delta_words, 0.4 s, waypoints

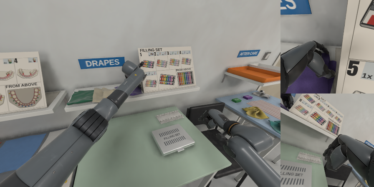R 344 412 426, -20 80 56, 3 -57 82, 0, tips 24 43 81, 23 47 124, 6 44 75, -13 40 67. L -33 328 694, 44 86 28, 67 -10 -74, 44, tips 17 -6 124, 27 -87 125, 6 -44 75, -13 -40 66. Base. Head 0 30. Camera 1453, 0 50 87, 100 0 0

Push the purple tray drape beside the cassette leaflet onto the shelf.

R away 1t500501500i500501500m500500500r500500501 L down 6 tipaway 0 close 1t500500500i500500500m500501500r500499500 B500500500
